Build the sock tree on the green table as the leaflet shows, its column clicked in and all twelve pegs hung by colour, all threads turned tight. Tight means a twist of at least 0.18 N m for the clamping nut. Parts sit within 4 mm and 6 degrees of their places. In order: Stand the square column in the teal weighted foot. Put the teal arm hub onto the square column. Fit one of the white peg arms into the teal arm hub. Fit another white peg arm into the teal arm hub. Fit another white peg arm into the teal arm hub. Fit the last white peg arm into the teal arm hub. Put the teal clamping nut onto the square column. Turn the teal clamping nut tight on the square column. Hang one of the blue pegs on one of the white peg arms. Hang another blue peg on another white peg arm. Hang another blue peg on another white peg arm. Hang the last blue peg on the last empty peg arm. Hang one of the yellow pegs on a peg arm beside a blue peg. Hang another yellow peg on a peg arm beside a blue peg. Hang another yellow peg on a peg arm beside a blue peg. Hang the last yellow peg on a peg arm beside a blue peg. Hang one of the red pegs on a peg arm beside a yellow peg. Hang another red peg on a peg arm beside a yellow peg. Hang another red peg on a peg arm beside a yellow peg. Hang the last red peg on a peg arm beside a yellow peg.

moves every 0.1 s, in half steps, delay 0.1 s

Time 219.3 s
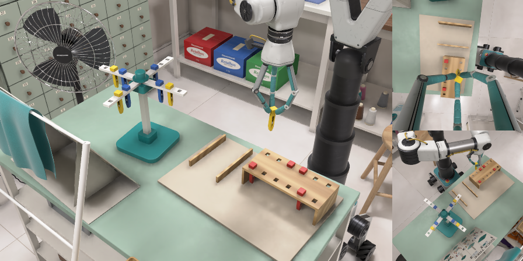C537 R539663490500600499594501533014t500489698i512507699m486507699e499577568

R372454610502552498500
R372456612502552500500
R372456610502552500500
R372456612502552500500e492496645
R370454610502552500500e499498638
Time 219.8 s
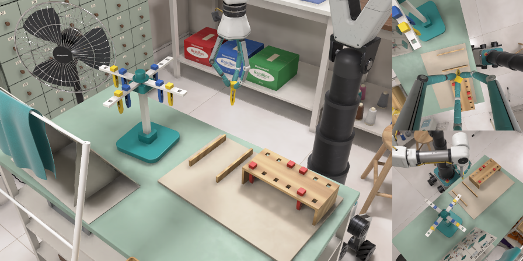C537 R514655511500600499600500499014t500489698i512507699m487508699e494576598

R370454610502550500500e506500631
R372454610502548500500e510508619
R372456610502548500500i482494494e515508614
R370454610502546500500
R372456610502544500500
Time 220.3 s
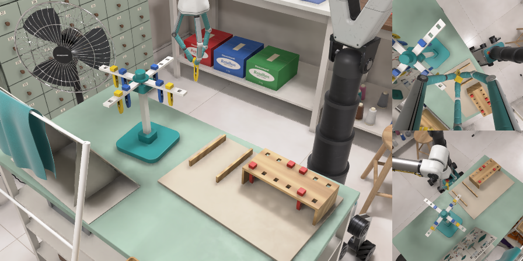C537 R488647532501600499594499467014t500490698i512507699m487508699e496576621

R375458607502540502500
R386466600502534502500
R414486577502526502500
R445506550
R474516524
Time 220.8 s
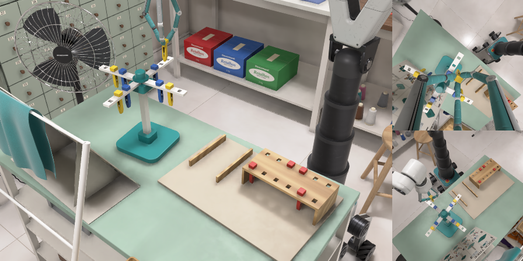C537 R467642550500600499585499448014t500490698i512507699m487508699e498579633

R490516509
hold
R502502502
hold
Rt500508498m518494493
